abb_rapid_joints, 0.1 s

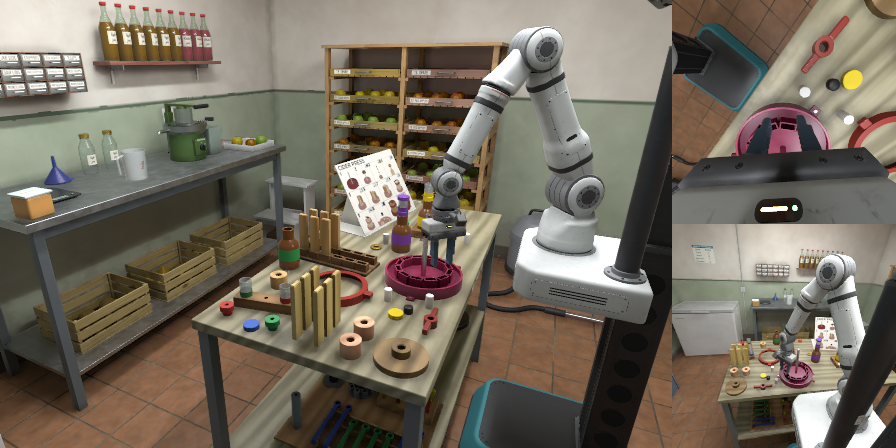R joints -35 21 134 6 26 76, 357 218 127, -3 3 -100, 72 69 -1, 36. Torso joints 518. Base. Camera 135 1318 647, 42 -84 -35, -90 -45 0
MoveAbsJ [-34.8,21.0,133.8,5.6,26.1,75.8], vmax, fine, tool0;
g_MoveTo 35.5;
Set_torso [518.4];
Set_base [0.0,0.0,0.0];

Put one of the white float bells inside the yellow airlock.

MoveAbsJ [-39.7,27.6,129.9,0.9,22.5,80.0], vmax, fine, tool0;
